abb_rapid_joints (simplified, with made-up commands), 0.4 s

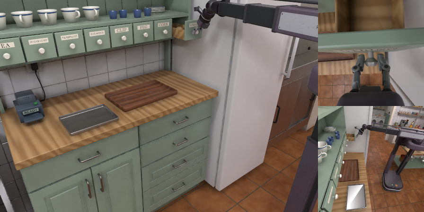R joints 91 163 191 11 -55 -17, 64 -947 369, 14 -58 -80, -97 -23 -1, 27. Torso joints 936. Camera 870 401 672, -34 -82 -46, -92 38 -1
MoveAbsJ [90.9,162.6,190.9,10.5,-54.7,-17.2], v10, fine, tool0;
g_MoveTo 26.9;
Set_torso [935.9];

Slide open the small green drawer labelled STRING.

MoveAbsJ [92.1,133.5,161.3,11.3,-55.1,-18.5], v300, fine, tool0;
g_MoveTo 1.1;
